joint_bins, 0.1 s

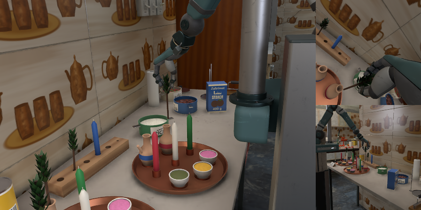R joints -64 22 121 -1 -11, 281 471 284, 12 -3 -99, 29 96 1, 28, tips 15 24 125, 23 67 125, 7 66 125. Torso joints 872. Base. Camera -639 168 529, 89 33 -32, 33 -94 -5

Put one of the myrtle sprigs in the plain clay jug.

128 129 128 126 130 67 128 128 128 128 128 128 128 128 128 128 128 128 128
